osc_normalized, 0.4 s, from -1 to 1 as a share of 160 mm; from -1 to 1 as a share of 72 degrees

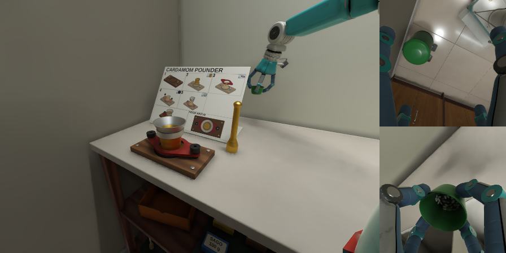R 463 -729 174, 31 -13 -94, -35 91 -24, 45, tips 0 -28 123, 29 0 122, 0 30 123, -30 0 122. L 352 319 319, 0 0 -100, 0 -100 0, 126, tips 0 73 123, 73 0 123, 0 -73 123, -73 0 123. Base. Head -40 23. Camera 148 -60 263, 71 -59 -39, -64 -77 0

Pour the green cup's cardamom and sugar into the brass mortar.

[0.028, 0.145, 0.616, 0.000, -0.011, -0.102, 0.52, 0.000, 0.000, 0.000, 0.000, 0.000, 0.000, 0.000, 0.000, 0.000, 0.000, 0.000, 0.000, 0.000, 0.000, 0.000, 0.000, 0.000, 0.000, -1.00, 0.000, 0.000, 0.000, 0.000, 0.000, 0.000, 0.000, 0.000, 0.000, 0.000, 0.000, 0.000, 0.000, 0.000, 0.000, 0.000, 0.000]
